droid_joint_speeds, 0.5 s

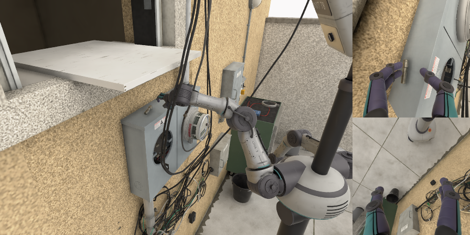R joints 90 2 3 69 -8 -22 -84, 365 -184 1206, 0 0 -100, 0 100 0, 83, tips 0 -50 96, 8 49 97, -8 49 97. L joints 151 6 -84 63 -99 74 150, 352 463 1801, 85 20 -50, -29 -60 -74, 26, tips 0 19 95, 8 -18 96, -8 -19 97. Torso joints 818. Camera -460 636 2167, 85 -24 -46, -27 -96 0

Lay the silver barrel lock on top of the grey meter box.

[0.00, 0.00, 0.00, 0.00, 0.00, 0.00, 0.00, 0.00, 0.000, 0.000, 0.000, 0.000, 0.000, 0.000, 0.000, 0.000, 0.000, 0.16, -0.44, -0.16, 0.61, -0.11, 0.04, -0.16, 0.68, 0.000, -0.001, 0.002, 0.000, 0.000, 0.000, 0.000, 0.000, 0.000, 0.000]
